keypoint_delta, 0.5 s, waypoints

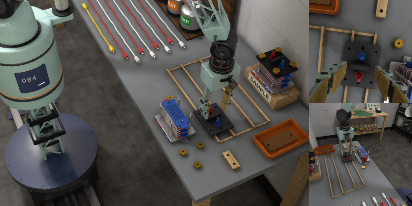R 227 1345 1139, 0 100 0, -90 0 -44, 73. Base. Camera 1428, -1 75 66, 100 1 0

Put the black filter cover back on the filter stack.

R500532500501499500501499500 B500500500
